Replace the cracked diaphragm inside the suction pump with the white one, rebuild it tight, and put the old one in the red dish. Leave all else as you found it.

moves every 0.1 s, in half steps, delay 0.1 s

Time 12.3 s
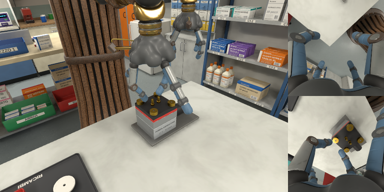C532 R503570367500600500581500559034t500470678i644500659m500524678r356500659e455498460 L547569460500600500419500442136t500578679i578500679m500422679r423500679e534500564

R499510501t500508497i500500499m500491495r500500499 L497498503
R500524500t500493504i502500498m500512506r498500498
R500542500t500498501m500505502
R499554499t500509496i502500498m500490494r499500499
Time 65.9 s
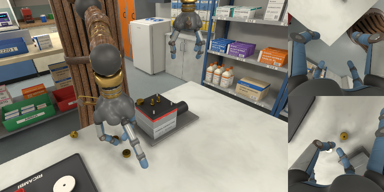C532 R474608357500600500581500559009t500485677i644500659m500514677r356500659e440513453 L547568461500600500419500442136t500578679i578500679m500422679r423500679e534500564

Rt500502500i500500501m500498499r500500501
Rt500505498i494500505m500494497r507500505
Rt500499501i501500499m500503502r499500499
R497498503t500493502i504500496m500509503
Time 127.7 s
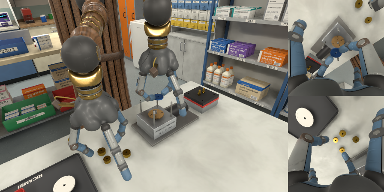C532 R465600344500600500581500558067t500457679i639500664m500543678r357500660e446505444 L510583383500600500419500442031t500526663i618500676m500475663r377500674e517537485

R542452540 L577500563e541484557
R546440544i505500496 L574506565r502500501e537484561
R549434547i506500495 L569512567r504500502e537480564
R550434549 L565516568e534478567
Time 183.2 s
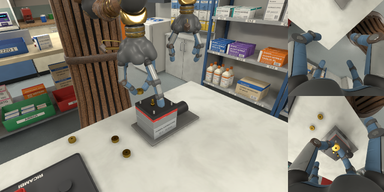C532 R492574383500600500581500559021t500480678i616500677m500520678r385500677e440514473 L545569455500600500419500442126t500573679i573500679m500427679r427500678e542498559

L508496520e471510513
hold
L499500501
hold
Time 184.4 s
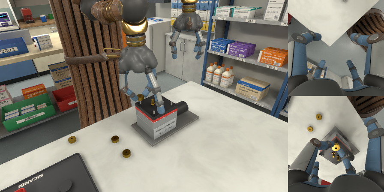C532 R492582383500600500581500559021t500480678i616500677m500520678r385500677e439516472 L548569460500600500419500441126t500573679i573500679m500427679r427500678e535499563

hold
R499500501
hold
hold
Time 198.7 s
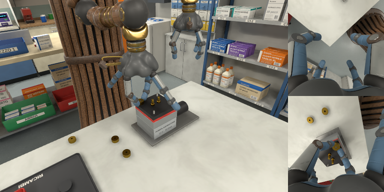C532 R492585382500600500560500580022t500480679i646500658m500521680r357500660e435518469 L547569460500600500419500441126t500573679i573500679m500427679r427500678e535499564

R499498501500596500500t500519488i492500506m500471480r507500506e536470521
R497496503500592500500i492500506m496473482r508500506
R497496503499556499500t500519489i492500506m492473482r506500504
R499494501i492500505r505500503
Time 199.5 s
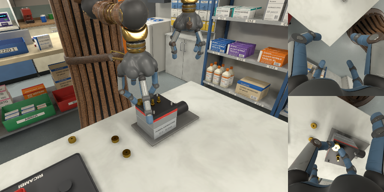C532 R492586383500600500597500525018t500481677i628500670m505519677r372500672e440514473 L548569460500600500419500441126t500573679i573500679m500427679r427500678e535499563

R499494501t500499500i505500497m501501500r495500497
Rm500501500r495500497
R497494503t500499499m500502500
Rt500499499m500502500
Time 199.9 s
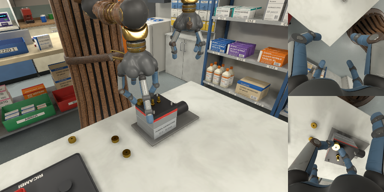C532 R492585383500600500597500525022t500478678i630500669m505520677r370500670e440514473 L548569460500600500419500441126t500573679i573500679m500427679r427500678e535499564

R497494503t500497500m500503500
R499486501i502500499m499503500r498500498
R499474501t500497501i508500494m497504501r491500494e513488505
R496460501t500497501i511500492m496504502r488500491
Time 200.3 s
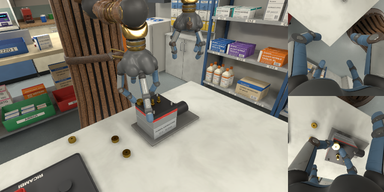C532 R492583383500600500597500525027t500476678i631500669m505523677r370500670e441513473 L548569460500600500419500441126t500573679i573500679m500427679r427500678e535499564

R493452501i511500492r489500491
R472466496500494500500i508500494m498502501r495500496
R447484489500486500500t500499500m499502500r495500496
R421500483500484500500e469528496
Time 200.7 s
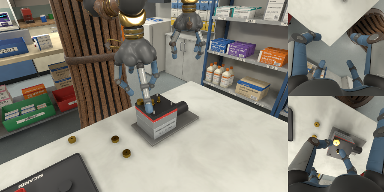C532 R488575382500600500596500528034t500473679i645500659m501527679r360500663e440514474 L548569460500600500419500441126t500573679i573500679m500427679r427500678e535499563

R406510478500484500500i501500499r496500496e461532496
R402526479501484501500e451538491
R402540479501482501500r498500498e442542488
R405548479500482500500e440542488
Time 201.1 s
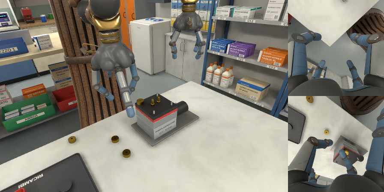C532 R469579377500600500592500540036t500473679i645500659m501528679r355500658e429523473 L547569460500600500419500441126t500573679i573500679m500427679r427500678e535499563

R407552479500484500500e438538489
R409552481500484500500e437536487
R409552481500484500500e434534487
R407552479500484500500e433532486
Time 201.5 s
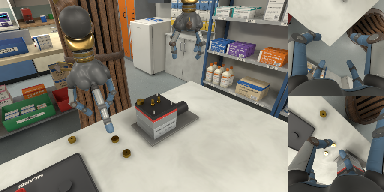C532 R449590372500600500586500552036t500473679i645500659m500528679r354500657e414531470 L548569460500600500419500441126t500573679i573500679m500427679r427500678e535499564

R409550481500486500500e435528486
R421542485500490500500e448520491
R437532487
R456522491
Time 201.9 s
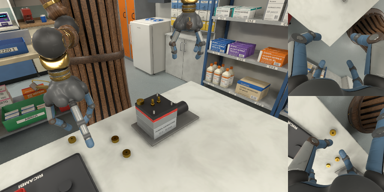C532 R433600368500600500581500559036t500473679i645500659m500528679r354500657e404535468 L547569460500600500419500441126t500573679i573500679m500427679r427500678e535499564

R472514496
R485506498
hold
hold
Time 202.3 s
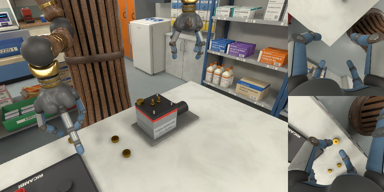C532 R426603367500600500581500559036t500473679i645500659m500528679r354500657e400536467 L548569460500600500419500441126t500573679i573500679m500427679r427500678e535499564

hold
R499512501
R499526501
R497540503
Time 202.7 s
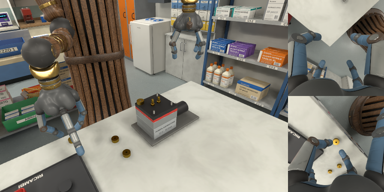C532 R426606367500600500581500559036t500473679i645500659m500528679r354500657e400537467 L548569460500600500419500441126t500573679i573500679m500427679r427500678e535499564

R497548503e499500501
R497538503
R499522501
R499508501
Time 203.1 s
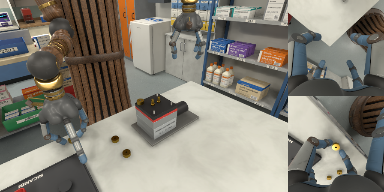C532 R426614367500600500581500559035t500473678i645500659m501528678r354500657e399537467 L548569460500600500419500441126t500573679i573500679m500427679r427500678e535499564

hold
Rt500499501m499500501
hold
Rt500501501m499498501
Rt500507500m499493500
Rt500509500m500491500
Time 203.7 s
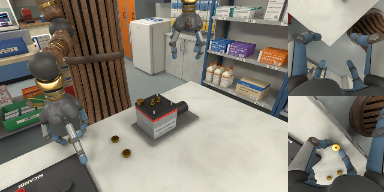C532 R426614367500600500581500559033t500473679i645500659m500526679r354500657e399537467 L548569460500600500419500441126t500573679i573500679m500427679r427500678e535499563

Rt500504498i500500499m500493497r502500502
Rt500507496i497500503m500489494r507500506
Rt500509495i493500506m500486492r507500506
Ri492500506m500488494r508500506
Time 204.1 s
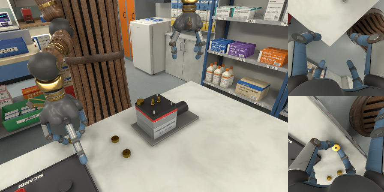C532 R426615367500600500581500559020t500480678i641500662m500520677r359500662e399537467 L548569460500600500419500441126t500573679i573500679m500427679r427500678e535499563

R499494501i491500507r508500506
R500488503i493500505r508500506
R499480501i494500504r508500505
R497472503r508500505
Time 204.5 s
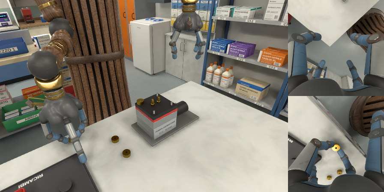C532 R427612367500600500581500559020t500480678i631500670m500520678r368500669e399537467 L548569460500600500419500441126t500573679i573500679m500427679r427500678e535499564

R497466503i496500502r508500505
R501462501i496500502r508500505
R514460503i495500503r508500504
R532458506i494500503r505500502e531490501
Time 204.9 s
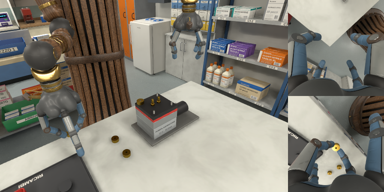C532 R427606367500600500581500559020t500480678i626500672m500520678r377500674e399537467 L548569460500600500419500441126t500573679i573500679m500427679r427500678e535499564

R555454509e548484502
R573450509r504500501e557480500
R582448512i496500501e559476500
R584450512e562472500
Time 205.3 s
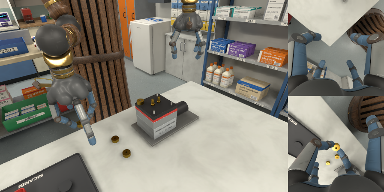C532 R443594369500600500581500559020t500480678i620500675m500520678r384500676e411532467 L548569460500600500419500441126t500573679i573500679m500427679r427500678e535499564

R584452512i496500502e562470500
R583452511e561468498
R584450512e559466500
R584450512e559464500
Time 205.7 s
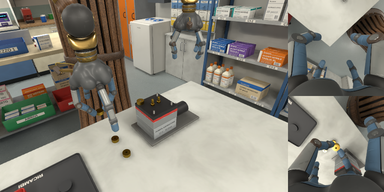C532 R459585371500600500581500559020t500480678i616500677m500520678r385500677e421527467 L548569460500600500419500441126t500573679i573500679m500427679r427500678e535499564

R586454514e558462498
R587460512e557460497
R591472514e553460495
R594484514e550460492
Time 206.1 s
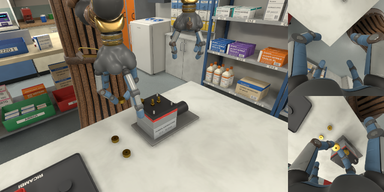C532 R482575373500600500581500559020t500480678i616500677m500520678r385500677e437517466 L548569460500600500419500441126t500573679i573500679m500427679r427500678e535499564

R596492513e547460489
R596496513e546458488
R597498514e545458483
R594496514e542456481
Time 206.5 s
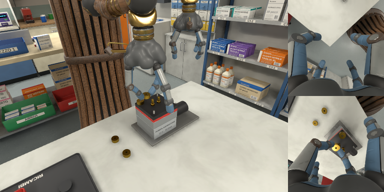C532 R503575376499600501581500559020t500480678i616500677m500520678r385500677e447508463 L548569460500600500419500441126t500573679i573500679m500427679r427500678e535499564

R579496512e533460480
R563498510e526466481
R544498509
R524498505
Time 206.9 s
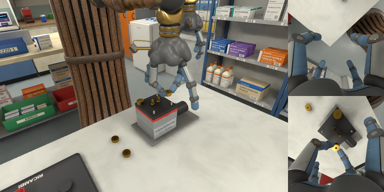C532 R518575378499600500581500559020t500480678i616500677m500520678r385500677e452501460 L548569460500600500419500441126t500573679i573500679m500427679r427500678e535499564

R511498503
hold
hold
hold
hold
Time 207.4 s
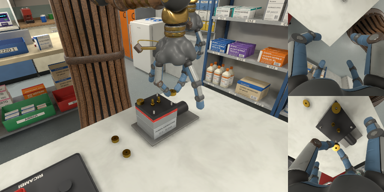C532 R520575378500600500581500559020t500480678i616500677m500520678r385500677e454500459 L548569460500600500419500441126t500573679i573500679m500427679r427500678e535499564

hold
R494498503
hold
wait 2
R499510501
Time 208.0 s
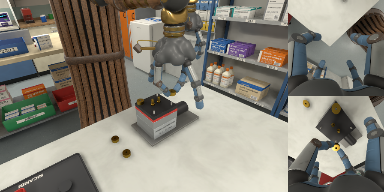C532 R520575378500600500581500559020t500480678i616500677m500520678r385500677e453500459 L548569460500600500419500441126t500573679i573500679m500427679r427500678e535499564

R499522501500502500500
R499536501
R499544501
R497534500
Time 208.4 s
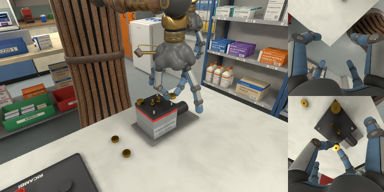C532 R520580378500600500581500558020t500480678i616500677m500520678r385500677e453501457 L548569460500600500419500441126t500573679i573500679m500427679r427500678e535499564

R499518501
R498506504t500509495m502488494
R497500503
hold
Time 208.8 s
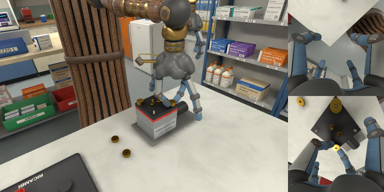C532 R520585378500600500581500558020t500480678i616500677m501520678r385500677e452502456 L548569460500600500419500441126t500573679i573500679m500427679r427500678e535499564

hold
Rm500488494 Lt500502501i504500500m500498501r496500501
Lt500511503i517500500m500489502r481500501
Lt500521503i543500496m500476502r456500496
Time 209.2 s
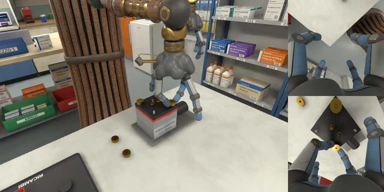C532 R520585378500600500581500558020t500480678i616500677m501520678r385500677e452502456 L548569460500600500419500441127t500573679i574500679m500427679r427500679e535499564

Lt500527500i551500490m500469499r443500486
Lt500523498i552500480m500474498
Lt500517497i531500483r475500487
Li517500488r487500491
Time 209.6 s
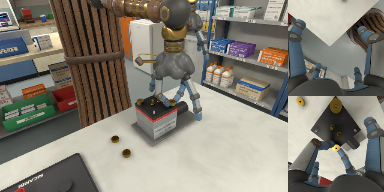C532 R520585378500600500581500558020t500480678i616500677m501520678r385500677e452502456 L548569460500600500419500441187t500602681i628500670m500396680r371500670e535499564

Lt500503499i507500494r489500492
Lr492500494
Rt500508496m499488494 Lt500490500m500506500
R497494503 Lt500487500m500512500
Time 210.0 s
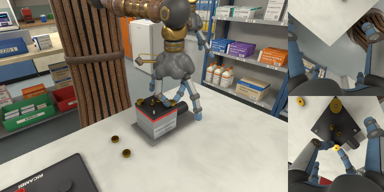C532 R520585378500600500581500558020t500480678i616500677m501520678r385500677e452502456 L548569460500600500419500441195t500610679i645500658m500390679r354500658e535499564

R497490503 Lt500489500
R499488501 Lt500492500m500510499
R499484501 Lt500495500m500510500
R499480501e510490505 Lt500496500m500511500
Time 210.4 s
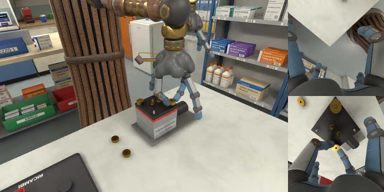C532 R520584378500600500581500558020t500480678i616500677m500520678r385500677e452502456 L548569460500600500419500441170t500595679i646500658m500405679r355500659e535499564

R497470503e512488508 Lt500495500m500512500
R497454503 Lt500493500m500511500
R496450501 Lt500492500m500511500
R497458500 Lt500492500m500512500
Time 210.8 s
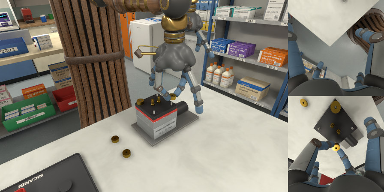C532 R520576378500600500581500558020t500480678i616500677m500520678r385500677e454500459 L548569460500600500419500441149t500587679i646500658m500418679r355500659e535499564

R496460501502500493500 L495496494501496507500t500493500m500512500
R493456501504500478500 L490492480503490521500t500493500m500512500
R489452500507500466500e492512529 L480486464504488531500t500492500m500512500
R485452498509500462500e493508525 L472482449506488536500t500492500m500512500e530536432
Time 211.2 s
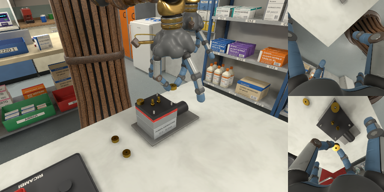C532 R520567378511599502581490558020t500480678i616500677m500520678r385500677e453502464 L546568457489599501422493438126t500578679i646500658m500433679r355500659e536505557

R479454498509500462500 L466478439506488536500t500492500m500512500e561510430
R472458496509500465500 L462476432506488533500t500490500m500512500e581490431
R466462496509498465500 L461474428506488533500t500488500m500513500e565496429
R459466494510500464500 L459472426504486534500t500488500m500513500e555496430
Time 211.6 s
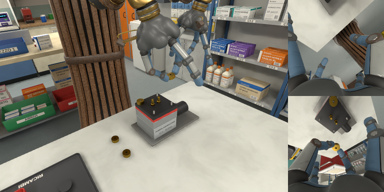C532 R516557378538592508574465557020t500480678i616500677m500520678r385500677e450505468 L538563443464593504432477430100t500566679i646500658m500447679r355500659e550506541

R454470494509500462500 L456474426504486534500t500488500m500513500e538506429
R452476492509500462500 L458474427504486534500t500487500m500513500e534506433
R452478492510500464500 L458474427503486536500t500487500m500513500e531502436
R449482492510500464500 L459474426503486536500t500487500m500506500e517512436
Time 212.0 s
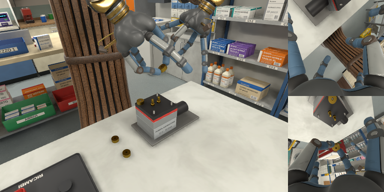C532 R508550376562577513561442554020t500480678i616500677m500520678r385500677e447508469 L528557427441580503448464423068t500550679i646500658m500463679r355500659e559506526

R449482492507498463500 L459476426503486536500t500487499m500507499
R449482492507498463500 L458476427504486534500t500487499
R451482494510500464500 L456476429504486534500t500497500m500503499
R451482494510500464500e504496469 L455476427504486534500t500498499i498500502m500507498r500499500
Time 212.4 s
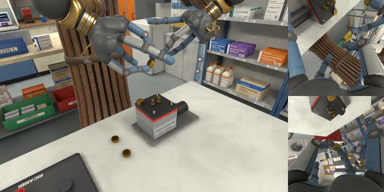C532 R498546374581557517542425551020t500480678i616500677m500520678r385500677e445510466 L519551410421562499466456417044t500534678i646500658m500470679r355500659e557513512

R452482492509498462500e494504467 L456476426504486534500t500499500i501500500m500501500r499500499
R455482492509498462500e467528470 L458476427504486534500t500496500
R455486492509500462500e444550478 L456476429504486534500
R458488495509500462500m502488494e440550482 L453476429503486533500t500496501
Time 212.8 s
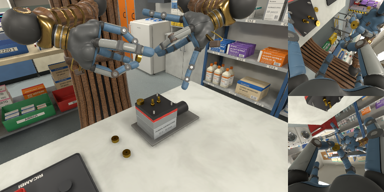C532 R489541372593531520519413545020t500480678i616500677m500520678r385500677e439515460 L510545393408539493487453412040t500532679i646500658m500473678r356500659e552519499

R466490499509500462500e445542485 L458478433503486533500t500498499i499500500m500504498r499500499
R477492499509500462500e448534488 L463482442504486534500t500499500i501500499m500499500r498500498
R486498499505500471500e461526490 L471486456506484536500t500499500i502500498r497500497
R494500503503500486500e482512492 L477490469504484534500i503500497
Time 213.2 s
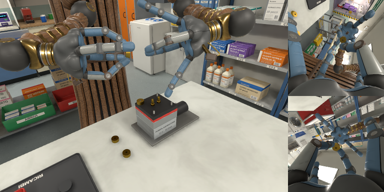C532 R483538371598504521495409540020t500480678i616500677m501520678r385500677e429522458 L501540379402515485507456410037t500530678i643500660m500473678r357500660e544524490

R498498504502500496500m499488494 L487494482503488527500i504500497
L493498495501494513500
Li503500497
L497498503i501500499
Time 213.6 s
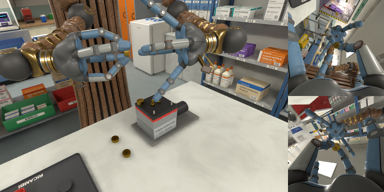C532 R483538371598500521492409540020t500480678i616500677m500520678r385500677e428523458 L499539375402500479520460410037t500529679i645500658m500472678r356500660e539527490

hold
L489498500t500499500m500501500r498500498
L476498498t500495498i497500503m500506498r499500499
L461498496t500499500i499500500m500501500r497500498
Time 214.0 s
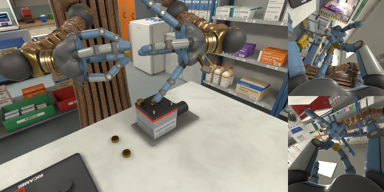C532 R483538371598500521492408539020t500480678i616500677m500520678r385500677e428523458 L499539375402500478520460411037t500528679i646500657m500472678r357500660e539528490

L449496492m500499501r496500496
L451496494t500502501i501500499r497500497
L466498496i503500497
L483498499i503500497
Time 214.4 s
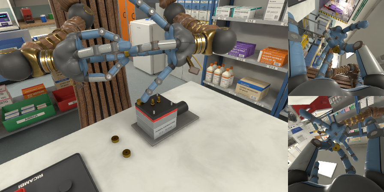C532 R483538371598500521492408539020t500480678i616500677m500520678r385500677e428523458 L489539373402500478520460410035t500527679i642500661m500472679r354500658e535530490

Li505500496
hold
Li505500496
L496498501i503500497
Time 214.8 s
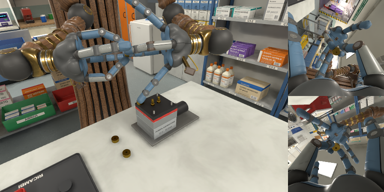C532 R483538371598500521492408539020t500480678i616500677m500520678r385500677e428523458 L488538372402500478520460410035t500527679i643500660m500472679r354500657e534530490

hold
hold
hold
L496500501
hold
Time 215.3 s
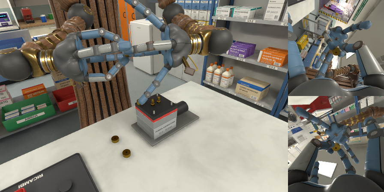C532 R483538371598500521492408539020t500480678i616500677m500520678r385500677e428523458 L488538372402500478520460410035t500527679i646500657m500472679r354500657e534530489

L497498503
hold
Lt500497500m500503500
Lt500492500m500508500
Lt500493500m500507500
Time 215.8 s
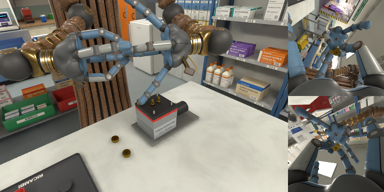C532 R483538371598500521492408539020t500480678i616500677m500520678r385500677e428523458 L487539372402500478520460411030t500524679i646500657m500475679r354500657e534530490

Lt500496498i498500502m500506497r502500502
Lt500494496i493500506m500510494r507500506
Lt500491495i493500506m500513493
Li492500506m500511494r508500506
